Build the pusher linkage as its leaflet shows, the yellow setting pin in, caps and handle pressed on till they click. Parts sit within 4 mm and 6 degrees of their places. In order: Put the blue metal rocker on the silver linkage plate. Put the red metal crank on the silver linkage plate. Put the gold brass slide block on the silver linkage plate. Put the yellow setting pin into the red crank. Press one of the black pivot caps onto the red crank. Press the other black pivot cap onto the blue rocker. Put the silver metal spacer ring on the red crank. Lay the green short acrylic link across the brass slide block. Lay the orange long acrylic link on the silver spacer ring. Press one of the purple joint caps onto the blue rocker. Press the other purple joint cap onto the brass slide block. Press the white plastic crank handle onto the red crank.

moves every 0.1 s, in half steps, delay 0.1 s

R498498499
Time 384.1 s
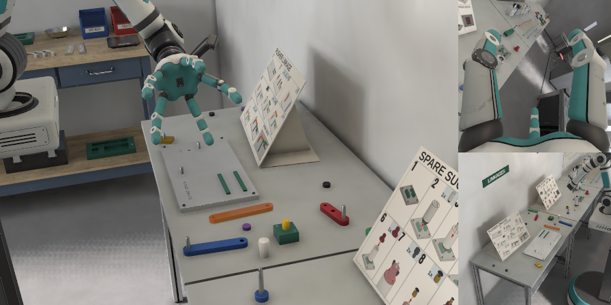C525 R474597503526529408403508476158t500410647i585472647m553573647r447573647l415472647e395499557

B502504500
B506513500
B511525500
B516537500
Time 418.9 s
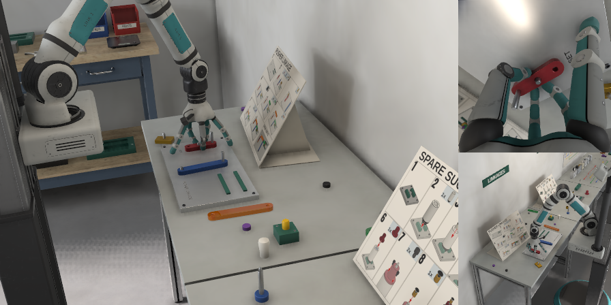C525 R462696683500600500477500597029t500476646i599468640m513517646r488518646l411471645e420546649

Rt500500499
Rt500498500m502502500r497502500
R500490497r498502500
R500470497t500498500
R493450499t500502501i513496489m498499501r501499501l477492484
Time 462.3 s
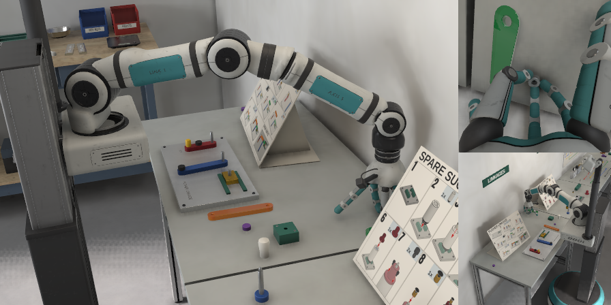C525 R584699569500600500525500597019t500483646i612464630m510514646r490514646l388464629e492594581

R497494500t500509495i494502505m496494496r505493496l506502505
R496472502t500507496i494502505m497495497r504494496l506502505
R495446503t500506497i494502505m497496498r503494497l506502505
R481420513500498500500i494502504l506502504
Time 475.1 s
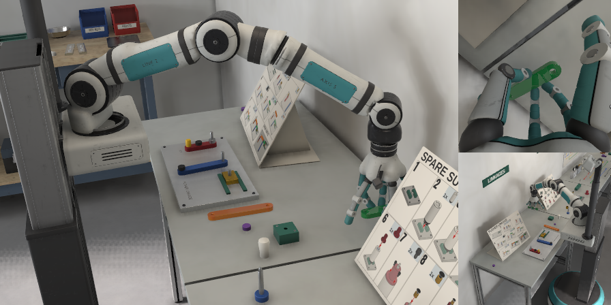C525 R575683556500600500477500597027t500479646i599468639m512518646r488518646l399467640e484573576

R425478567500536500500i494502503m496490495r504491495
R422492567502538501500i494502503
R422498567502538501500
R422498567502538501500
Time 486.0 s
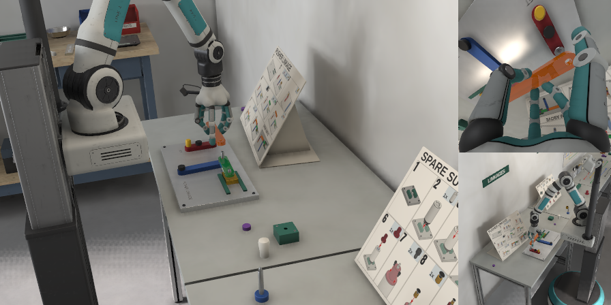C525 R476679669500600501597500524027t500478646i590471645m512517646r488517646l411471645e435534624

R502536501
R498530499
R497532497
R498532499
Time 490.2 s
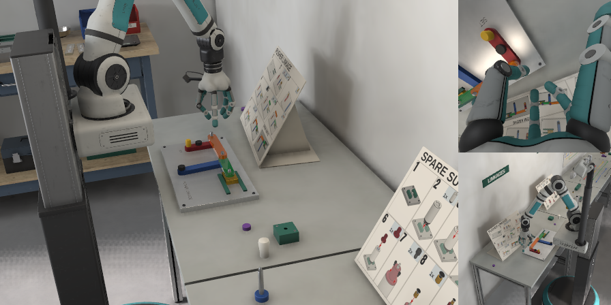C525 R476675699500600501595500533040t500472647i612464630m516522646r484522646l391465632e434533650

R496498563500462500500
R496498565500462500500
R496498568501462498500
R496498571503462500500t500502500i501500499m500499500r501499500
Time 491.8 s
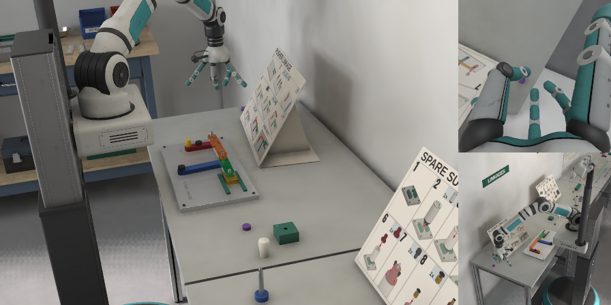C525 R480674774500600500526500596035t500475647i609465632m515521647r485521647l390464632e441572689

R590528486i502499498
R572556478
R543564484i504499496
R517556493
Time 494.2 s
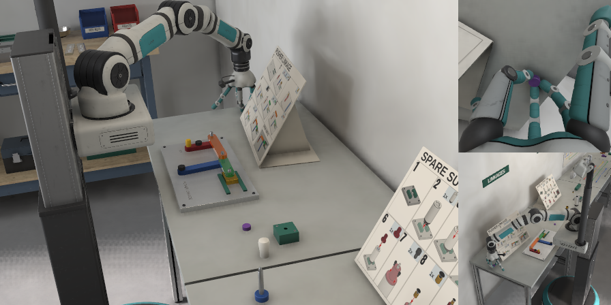C525 R499700772499600500525500597018t500483646i607465635m510513646r490514646l391464633e451594692

R500478497498500499500i496501503l506502505
R499454502497502497500t500509496l506502505
R482426508498504499500i499500500l506502504
R463412512500506500500
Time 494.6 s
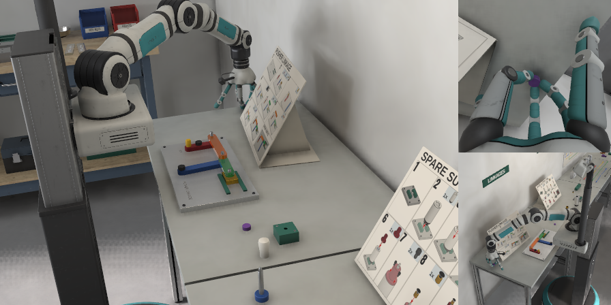C525 R498693773500600499526501597017t500484646i599468640m510513646r490514646l398467638e450589692

R435424520500510500500
R411452523500514500500l504502503
R404476501500516500500r505492496l505502503
R413490466500518500500
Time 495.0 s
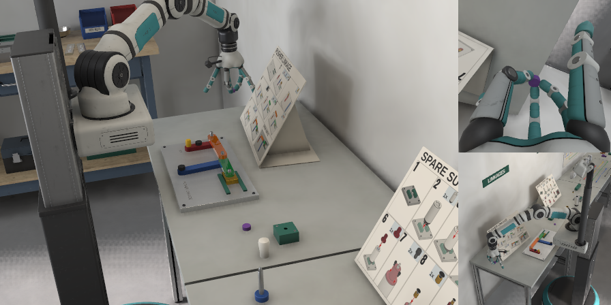C525 R483680777501600499534500594017t500484646i595469643m510513646r490514646l403468641e441576692

R440496426500520500500l501500501
R467498399500522500500l502500501
R487498387500524500500l501500500
R497498385499524502500t500509495l498499499
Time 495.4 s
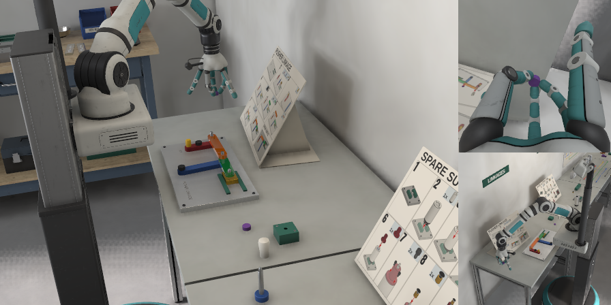C525 R473680761501600500548500588017t500483646i595469643m510513646r490513646l406469644e437558682

R503496385499524502500l500500499
R507496386500524500500
R507498386500526500500l500500499
R507498386499528502500l503501501
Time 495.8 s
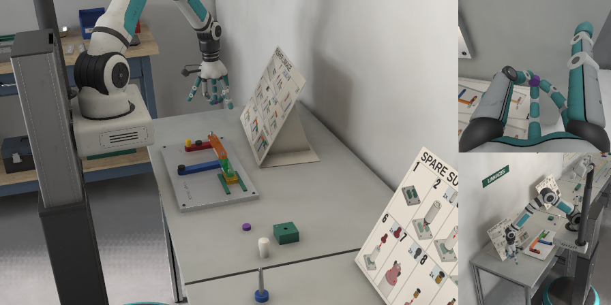C525 R474680737501600500563500578017t500483646i595469643m510513646r490513646l407470643e437546670

R507498386497530500500l504501502
R507498386498530499500
R504498386500530500500
R505496385500532500500
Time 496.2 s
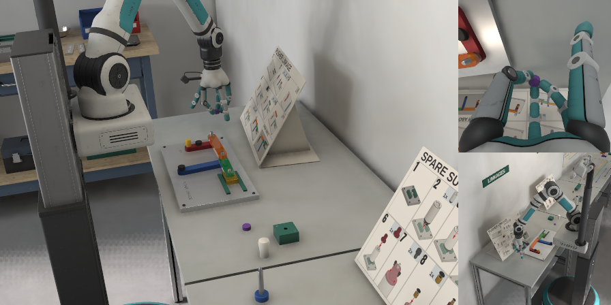C525 R475680713501600500579500562017t500483646i595469643m510513646r490513646l410471645e437538658

R507498386498534499500
R507498386498534499500
R506498388500534500500
R507498386500536500500
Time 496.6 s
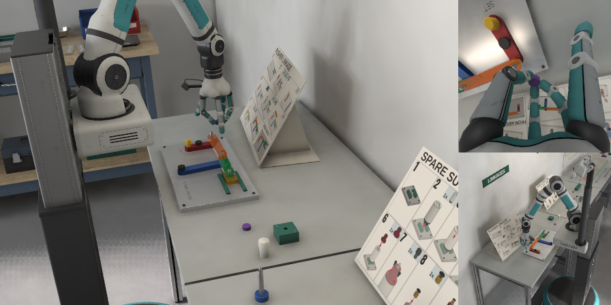C525 R477680688501600500592499540017t500483646i595469643m510513646r490513646l411471645e436533646

R507498386500538500500
R507498389498538499500
R504498392498538499500
R505498398499538502500
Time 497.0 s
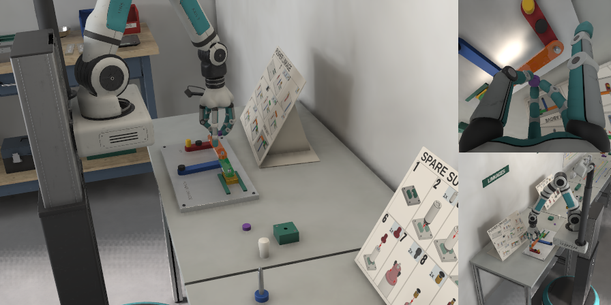C525 R479680665501600500599499513017t500483646i595469643m510513646r490513646l411471645e435529635

R506498415499532502500
R504498435498522499500
R502498464498512499500
hold
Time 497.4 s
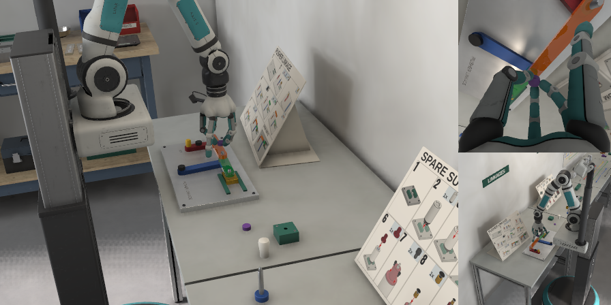C525 R480680648500600501600500492017t500484646i595469643m510513646r490513646l411471645e434528629

hold
hold
hold
hold
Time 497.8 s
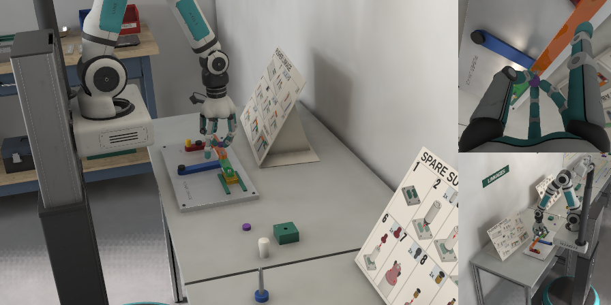C525 R480680648500600500600500492017t500484646i595469643m510513646r490513646l411471645e434528629

R500500497
hold
R501500498
hold
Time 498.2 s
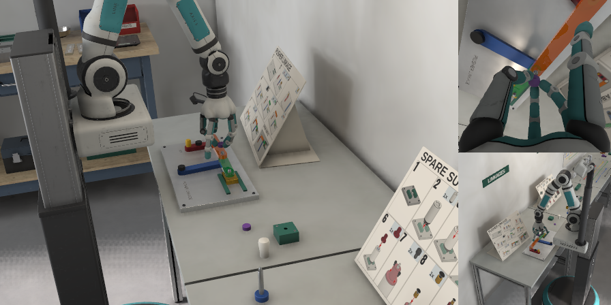C525 R480680648500600500600500492017t500484646i595469643m510513646r490513646l411471645e434528629

Rm495494497r504491495
hold
R500506497t500514492m493490494r507488492l499500500
R501520498t500517490m492488492r509486491
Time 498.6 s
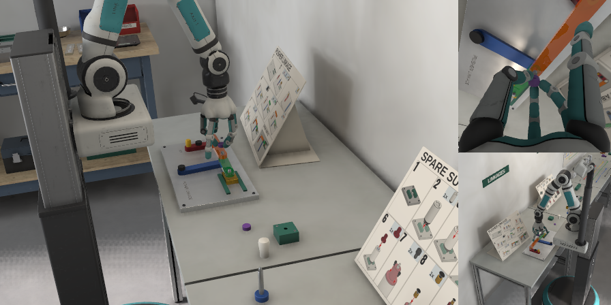C525 R480680648500600500600500492017t500484646i595469643m509513646r489513646l410471645e435528630

R501528498t500518489m491488491r510486490
R500526500l501501500
R498522499m492488492l501500500
R498520499
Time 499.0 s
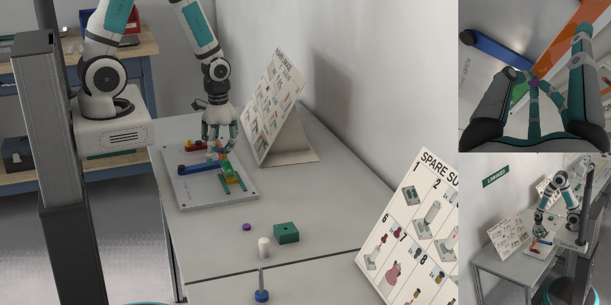C525 R481686648500600500600500492016t500484646i595469643m509512646r490513646l411471645e441531632

R498518496
R498526496
R500530497t500517490m491487491r510487491
hold
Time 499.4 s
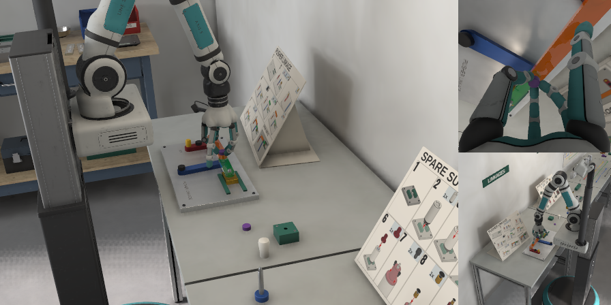C525 R481687649501600500600499492016t500485644i595469643m508513645r490513646l411471645e442531632

R500520497
R500506497
R500496497
R500490497
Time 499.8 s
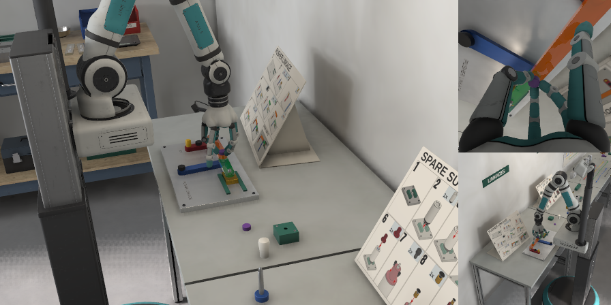C525 R481686649500600500600500492016t500484645i595469643m509513645r490513646l411471645e441531632

R498490496
hold
R500494497
hold
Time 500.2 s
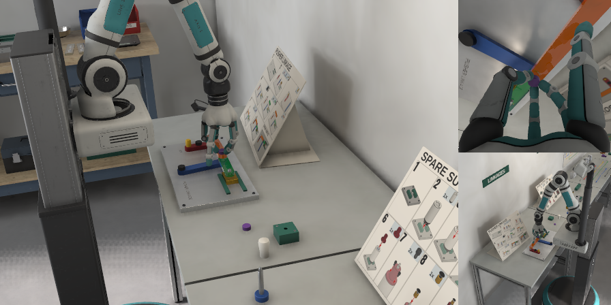C525 R481685648500600500600500492016t500483646i595469643m509512645r490513646l411471645e440531632

hold
R500500497t500516491i504499497m492489493r509490493
R500504497t500507496i502499499m497496497r504496497
Rt500499500i501500500m500500499r499500500
Rm500500499
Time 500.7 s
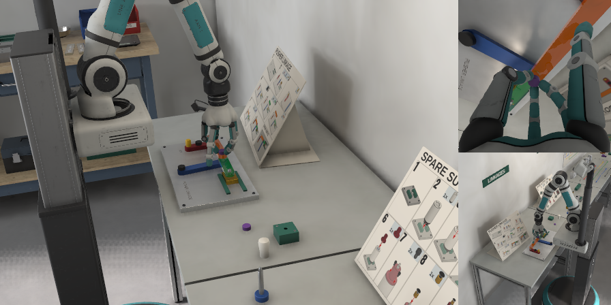C525 R481686648500600500600500492017t500483646i595469643m509513646r490513646l411471645e441531632

Rt500499500m500500499r499500500
Rr500501500
R498500499t500498499i503499498m502502500r499502499l496499498
Rt500494500i506498496m504505501r497505500l491497495
Ri510497493m504506501l485495491
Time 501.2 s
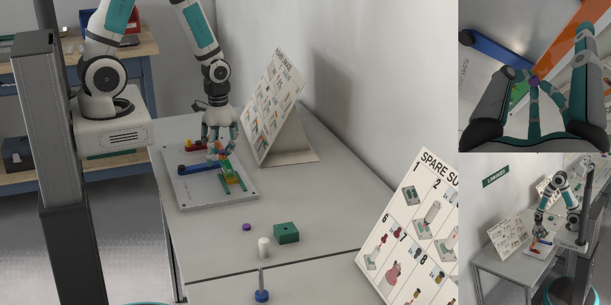C525 R481686648500600500600500492022t500480646i597469642m511515645r488515646l409470644e441531632

R498496496t500498501m502503501r499502501l485495490
R499480489t500498500i506498495m502503500r499503500l487496490
R502460480500502500500t500499500i505498496r499502500l491497493
R507458447500506500500m501501500l494498495
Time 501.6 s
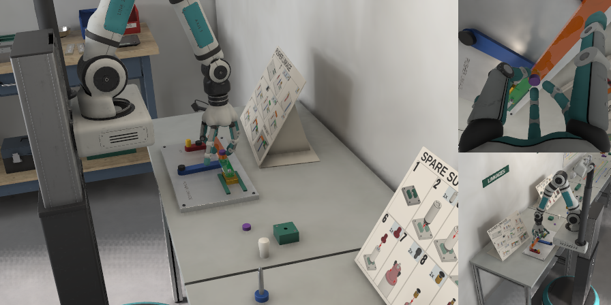C525 R481683647500600500600500492032t500476646i605466636m514519646r486519646l392465633e437529630

R513470413500508500500i505498496
R517484393500510500500l499500499
R520494387500510500500i504499496l498500498
R518500385498510499500i504499496
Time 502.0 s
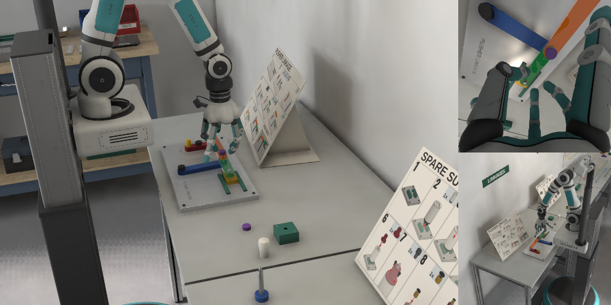C525 R484678629500600501599500485034t500475646i609464633m515520646r485520646l390464631e434527620

R518500385497510500500l497499497
R518500385497510500500
R518500385497510500500
R518500385497512500500l497499497
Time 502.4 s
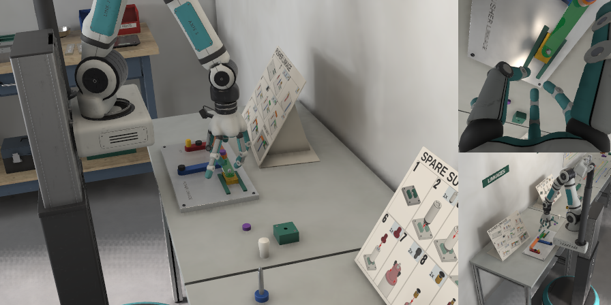C525 R488678605500600501598500478034t500475646i613463629m515520646r485520646l389464631e437528612

R518500385498512499500
R518502385498510499500
R518506385497510500500
R519520391497510500500
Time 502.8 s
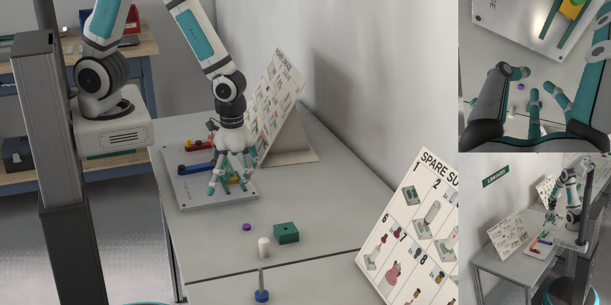C525 R492678581501600501596500471034t500475646i613463629m515520646r485520646l389464631e441531602

R518538401497508500500
R511550430499506502500
R505552461
R502536486498502499500
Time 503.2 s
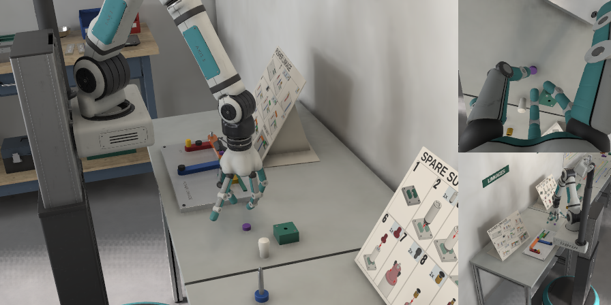C525 R495687563500600501594500465034t500475646i613463629m515520646r485520646l389464630e450539591

hold
hold
hold
R497500500
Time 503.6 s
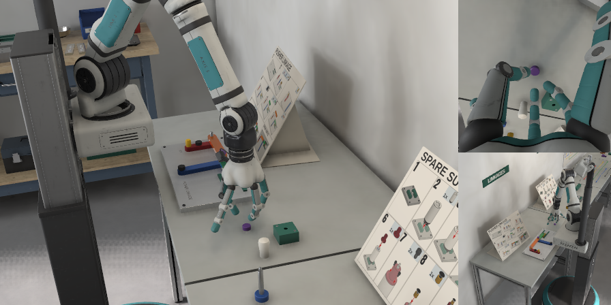C525 R496690562501600500594500465034t500475646i613463629m515520646r485520646l389464630e451540590

hold
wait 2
R497500503
hold
hold
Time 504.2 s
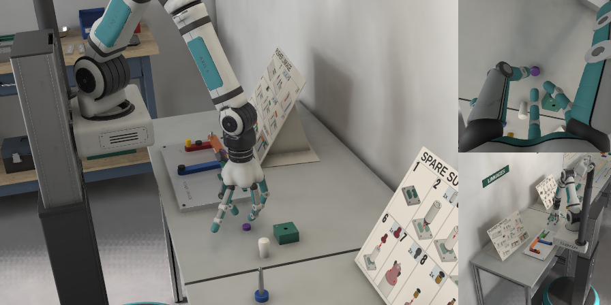C525 R495690563501600500594499465034t500475646i613463629m515520646r485520646l389464630e451540590

R498498499
R498506499
R500528500499500502500
R502544501t500502500m499498500r502498500l499500499
R502542501t500506500m497496500r504495500
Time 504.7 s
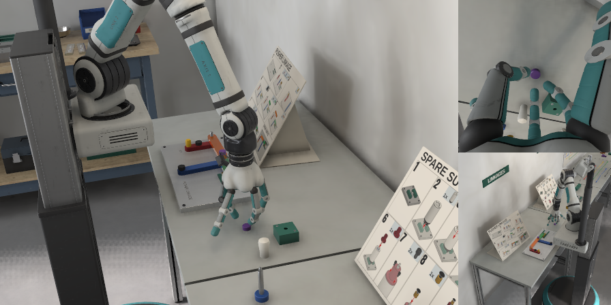C525 R496695562500600500594500465034t500475646i613463629m514520646r485520646l389464631e455543588

R500530500t500509500m495493500r505493500
R500514500t500504500m498498500r501499500l498499498
Rt500504498i498501502m497497498r503496498l499499499
Rt500507496i495502504m496494497r504494497l501500501
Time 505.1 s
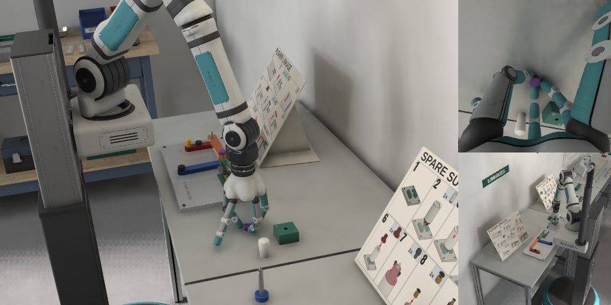C525 R496699562500600500594500465021t500482646i613464629m511515646r489515646l389464631e457546587

Rt500509495i494502505m495492496r506492496l505502504
Ri494502505l507503506
Ri494502505l506502505
Ri494502505l506502505
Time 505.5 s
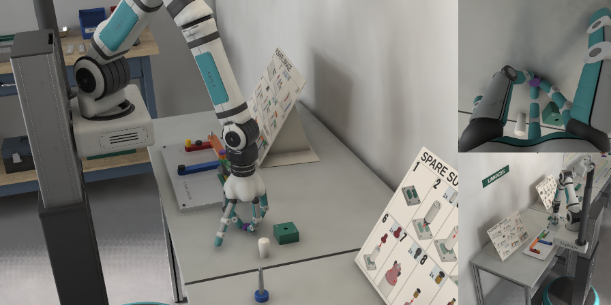C525 R496700562500600500594500465018t500484645i606466635m511514645r490513646l395466636e457546587

Ri494502504m495495496l506502504
Ri494502504l504501503
Ri493502504
Ri493502504l503501502
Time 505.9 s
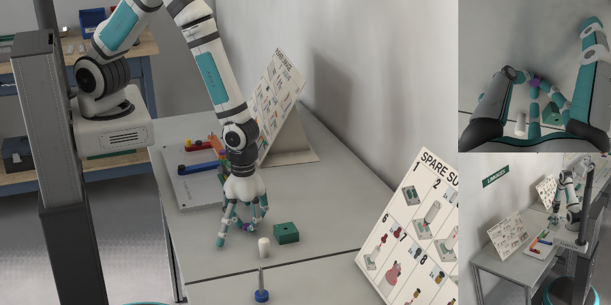C525 R496700562500600500594500465018t500484645i598468640m510514645r490513646l400467640e457546587

Ri493502504l501500500
Ri494502503
R499496502i495502503l501500500
R497476503l504501502
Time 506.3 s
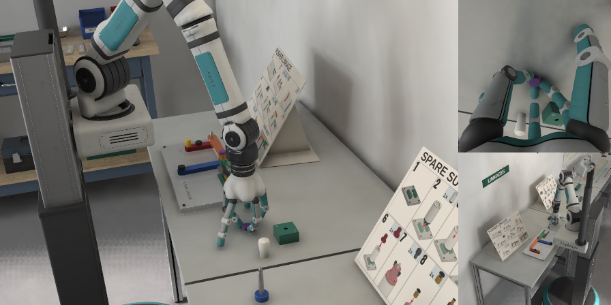C525 R496699562500600500594500465018t500484645i591471644m510514645r490513646l402468641e457546587

R498452506l506502503
R493432526
R488424553l505502502
R484442582
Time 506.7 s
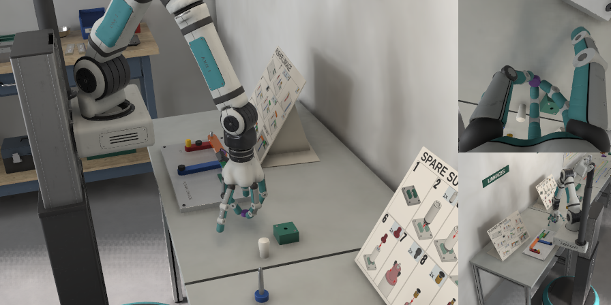C525 R495687568500600499594500465018t500484645i589471645m510514645r490513646l408470643e449537594

R481468600502502501500l503501502
R481488609
R480496610501502498500
R480500610501502498500
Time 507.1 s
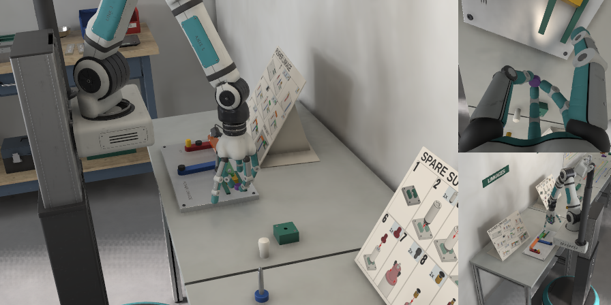C525 R491682591500600499593500464018t500484645i589471645m510514645r490513646l410471645e443531606

R480500610
R480500610503502500500
R480500608503504500500
R483500589
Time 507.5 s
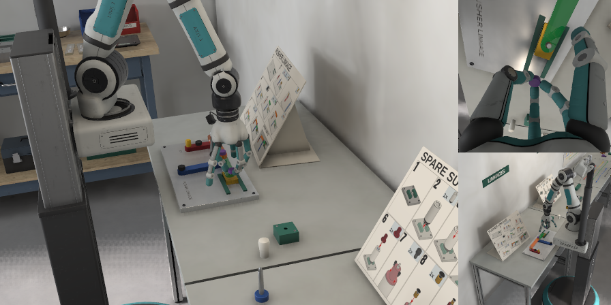C525 R487682614500600499592499462018t500484645i589471645m510514645r490513646l411471645e440529616

R487500569
R493500539
R497500513
hold
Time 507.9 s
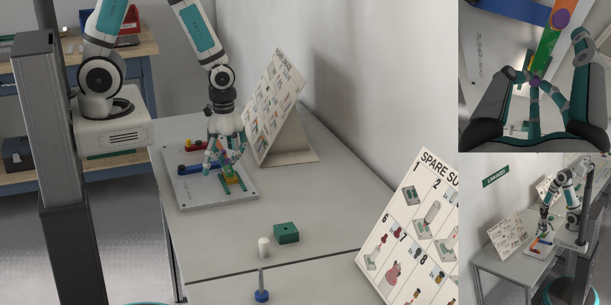C525 R485682624500600500592499461018t500484645i589471645m510514645r490513646l411471645e439529620

hold
hold
hold
R501500498
hold
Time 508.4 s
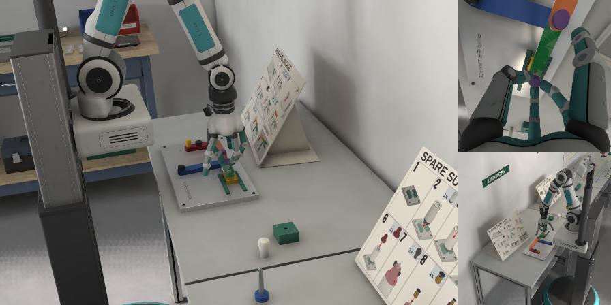C525 R485683624500600500592500462018t500484645i589471645m510514645r490513646l411471645e439529620

hold
hold
R500514497t500510495i501499499m494493496r507492494l500500499
R500528497498500499500t500515491m492489493r509488491l499500499
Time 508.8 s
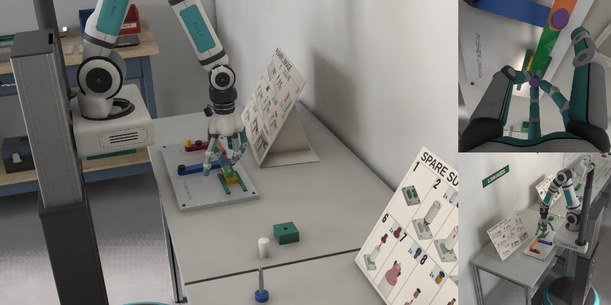C525 R486683624500600500592500461018t500484645i589471645m510514645r490513646l411471645e441530620

R501530498m491489493r510488491l499500499
R498524499t500515491
R498520499i499500500
R498520499m491489492l501500500
